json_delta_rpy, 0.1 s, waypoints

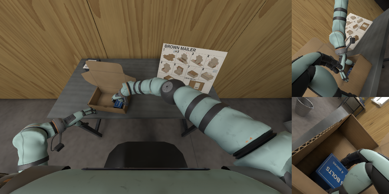R 453 195 815, 0 0 -100, 20 98 0, 52, tips 14 5 105, 17 70 105, 3 70 105. L 289 293 936, 32 -27 -91, -70 58 -42, 59, tips 13 -3 104, 18 -75 105, 4 -75 105. Base. Head 0 53. Camera 97 2 1426, 55 0 -83, 0 -100 0

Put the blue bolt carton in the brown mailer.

{"right": {"position": {"x": 0.2, "y": -0.1, "z": -0.6}, "grip": 0.78, "thumb": {"thumb_x": 0.0, "thumb_y": -5.7, "thumb_z": 0.0}, "index": {"index_x": 0.0, "index_y": 7.7, "index_z": -0.1}, "middle": {"middle_x": 0.0, "middle_y": 7.5, "middle_z": -0.1}}, "left": {"position": {"x": 0.1, "y": 0.4, "z": -0.1}, "rotation": {"roll": 0.2, "pitch": 0.1, "yaw": -0.3}, "thumb": {"thumb_x": 0.1, "thumb_y": 0.3, "thumb_z": 0.0}, "index": {"index_x": 0.0, "index_y": -0.2, "index_z": 0.0}, "middle": {"middle_x": 0.0, "middle_y": 0.5, "middle_z": -0.4}}, "base": {"forward": 0.0, "left": -1.0, "turn_left": 0.0}, "head": {"pan": -0.1, "tilt": 0.2}}
